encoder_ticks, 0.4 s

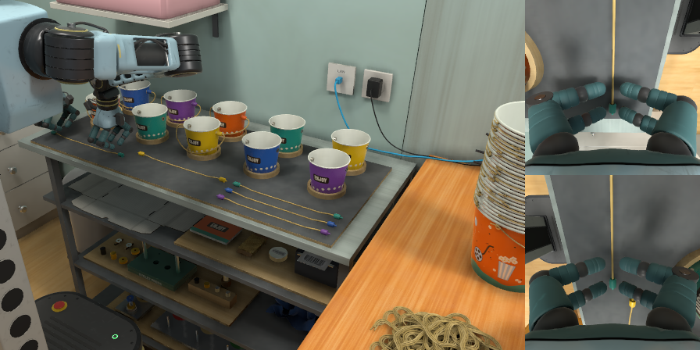R joints 80 17 -110 104 -107 66 -88, 355 17 30, 0 9 -100, 100 0 0, 15, tips 19 -15 109, 19 15 109, -19 16 109, -19 -15 109. L joints 76 68 -108 123 -110 63 -121, 355 236 29, 0 -9 -100, -100 0 0, 15, tips 19 16 109, 19 -15 109, -19 -16 109, -19 16 109. Torso joints 648. Base. Camera -575 -1047 707, 75 44 -50, 51 -86 1
2953,2236,799,3232,834,2797,1051,15,19,-15,109,19,15,109,-19,16,109,-19,-15,109,2910,2823,822,3443,798,2768,671,15,19,16,109,19,-15,109,-19,-16,109,-19,16,109,648,0,0,2048

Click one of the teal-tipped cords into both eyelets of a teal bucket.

2947,2235,794,3226,828,2792,1049,15,19,-16,109,19,16,109,-19,16,109,-19,-16,109,2904,2820,819,3438,790,2760,670,15,19,15,109,19,-15,109,-19,-16,109,-19,16,109,648,0,0,2048
